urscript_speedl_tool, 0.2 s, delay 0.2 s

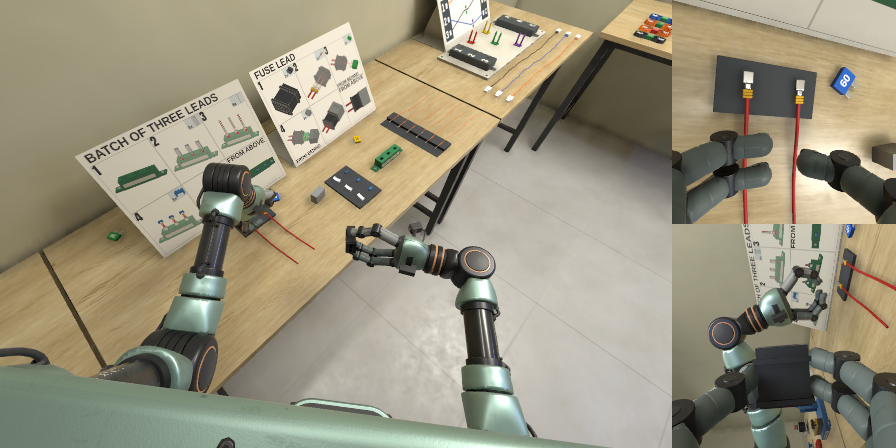R 40 551 340, -95 4 31, 3 100 -4, 33, tips 0 -25 145, 12 26 146, -12 24 146. L -197 653 480, 3 93 35, 63 -29 72, 16, tips 0 17 130, 12 -16 131, -12 -16 131. Base. Camera 725, 0 82 57, 100 0 0

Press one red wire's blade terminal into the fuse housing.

speedl(in_tool([0.000, 0.000, 0.000, 0.00, 0.00, 0.00]), a=5) # right
rq_move(218) # right
set_thumb([0.000, 0.000, 0.000]) # right
set_index([0.000, 0.000, 0.000]) # right
set_middle([0.000, 0.000, 0.000]) # right
speedl(in_tool([0.001, 0.008, 0.031, 0.14, -0.11, -0.01]), a=5) # left
rq_move(224) # left
set_thumb([0.000, 0.000, 0.000]) # left
set_index([0.000, 0.000, 0.000]) # left
set_middle([0.000, 0.000, 0.000]) # left
set_base([0.000, 0.000, 0.00])
